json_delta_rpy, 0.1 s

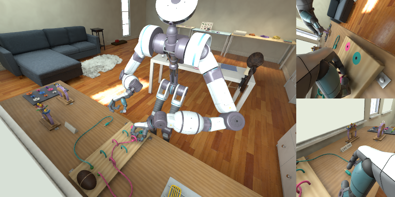R 500 -168 117, 54 30 -79, 48 -88 -1, 23, tips 24 28 133, 25 89 135, 9 54 93. L 548 47 24, 53 -6 -85, 9 100 -1, 1, tips 24 -42 133, 27 -73 134, 9 -53 89. Base. Camera 1014 422 813, -69 -43 -59, -57 82 5

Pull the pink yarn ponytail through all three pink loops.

{"right": {"grip": 0.20}, "left": {"position": {"x": -2.2, "y": -0.5, "z": 0.9}, "rotation": {"roll": 0.0, "pitch": 1.2, "yaw": 0.8}, "grip": 0.00, "middle": {"middle_x": 0.0, "middle_y": 0.3, "middle_z": -1.2}}}
